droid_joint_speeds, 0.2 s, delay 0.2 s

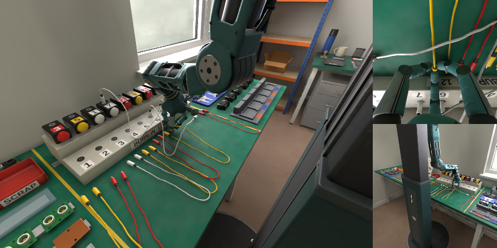R joints 11 2 77 -37 -88 -65, 364 -120 27, 11 0 -99, 49 87 5, 12, tips 0 -14 152, 12 7 152, -13 8 151. Torso joints 830. Base. Camera -12 304 442, 48 -66 -58, -80 -60 2

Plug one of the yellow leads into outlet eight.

[0.00, 0.00, 0.02, 0.00, -0.02, -0.02, 1.00, 0.000, 0.000, 0.000, 0.000, 0.000, 0.000, 0.000, 0.000, 0.000, 0.000, 0.000, 0.000, 0.00]
